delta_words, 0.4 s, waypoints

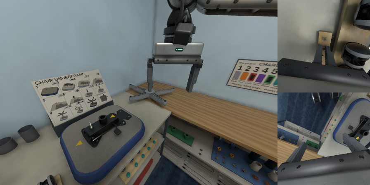R 95 116 261, 0 100 0, -100 0 3, 110. L -531 510 74, 0 100 0, 67 0 -74, 10. Base. Head 2 27. Camera 547, 0 46 89, 100 0 0

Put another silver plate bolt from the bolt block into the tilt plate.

R right 0 L up 12 tipaway 0 close 10 B500500500
